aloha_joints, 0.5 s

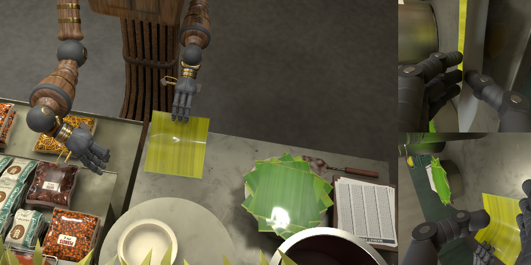R joints 45 -11 70 46 -92 118, 695 55 1198, 14 83 -54, -9 -53 -84, 39, tips 0 17 124, 23 74 147, 0 74 147, -23 74 147. L joints -41 -5 135 4 -31 -8, 407 221 1031, 89 -2 -46, -46 1 -89, 0, tips 0 9 144, 23 -11 147, 0 -8 146, -23 -11 147. Torso joints 925. Camera 1224 320 2410, -49 -1 -87, -15 99 7
[-0.721, -0.080, 2.352, 0.071, -0.538, -0.147, 0.00, 0.000, 0.009, 0.144, 0.023, -0.011, 0.147, 0.000, -0.008, 0.146, -0.023, -0.011, 0.147, 0.779, -0.197, 1.218, 0.803, -1.609, 2.058, 0.31, 0.000, 0.017, 0.124, 0.023, 0.074, 0.147, 0.000, 0.074, 0.147, -0.023, 0.074, 0.147, 0.925]

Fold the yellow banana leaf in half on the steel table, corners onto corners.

[-0.377, -0.024, 2.479, 0.054, -1.222, -0.094, 0.00, 0.000, 0.005, 0.143, 0.023, -0.011, 0.147, 0.000, -0.005, 0.145, -0.023, -0.011, 0.147, 0.780, -0.197, 1.215, 0.802, -1.609, 2.057, 0.31, 0.000, 0.017, 0.123, 0.023, 0.074, 0.147, 0.000, 0.074, 0.147, -0.023, 0.074, 0.147, 0.925]
